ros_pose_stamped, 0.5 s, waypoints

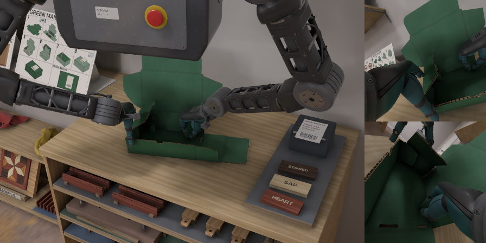R 334 -13 18, 20 5 -98, 35 93 12, 0, tips 17 44 123, 19 57 126, 4 53 124, -12 49 120. L 230 155 84, 29 -9 -95, -93 -25 -26, 96, tips 15 12 123, 17 -101 125, 4 -106 125, -13 -107 122. Base. Camera -904 -357 897, 81 24 -54, 28 -96 -2
right_pose: {position: {x: 0.3337, y: -0.0127, z: 0.0177}, orientation: {x: 0.181, y: 0.978, z: 0.043, w: 0.092}}
right_gripper: {position: 0.0000}
right_thumb: {thumb_x: 0.0172, thumb_y: 0.0441, thumb_z: 0.1227}
right_index: {index_x: 0.0191, index_y: 0.0568, index_z: 0.1260}
right_middle: {middle_x: 0.0040, middle_y: 0.0528, middle_z: 0.1240}
right_ring: {ring_x: -0.0117, ring_y: 0.0494, ring_z: 0.1203}
left_pose: {position: {x: 0.2304, y: 0.1551, z: 0.0841}, orientation: {x: -0.778, y: 0.609, z: -0.142, w: 0.055}}
left_gripper: {position: 0.0960}
left_thumb: {thumb_x: 0.0152, thumb_y: 0.0125, thumb_z: 0.1229}
left_index: {index_x: 0.0173, index_y: -0.1006, index_z: 0.1251}
left_middle: {middle_x: 0.0037, middle_y: -0.1064, middle_z: 0.1253}
left_ring: {ring_x: -0.0127, ring_y: -0.1071, ring_z: 0.1219}
base: {forward: 0.0000, left: 0.0000, turn_left: 0.000}

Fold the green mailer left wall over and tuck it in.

right_pose: {position: {x: 0.3295, y: -0.0175, z: -0.0003}, orientation: {x: 0.180, y: 0.980, z: 0.028, w: 0.081}}
right_thumb: {thumb_x: 0.0176, thumb_y: 0.0612, thumb_z: 0.1154}
right_index: {index_x: 0.0196, index_y: 0.0419, index_z: 0.1205}
right_middle: {middle_x: 0.0048, middle_y: 0.0482, middle_z: 0.1219}
right_ring: {ring_x: -0.0120, ring_y: 0.0504, ring_z: 0.1203}
left_pose: {position: {x: 0.2501, y: 0.1297, z: 0.0769}, orientation: {x: -0.667, y: 0.739, z: -0.085, w: 0.035}}
left_thumb: {thumb_x: 0.0155, thumb_y: 0.0121, thumb_z: 0.1229}
left_index: {index_x: 0.0245, index_y: -0.0942, index_z: 0.1275}
left_middle: {middle_x: 0.0037, middle_y: -0.1062, middle_z: 0.1253}
base: {forward: -0.0001, left: -0.0002, turn_left: 0.000}
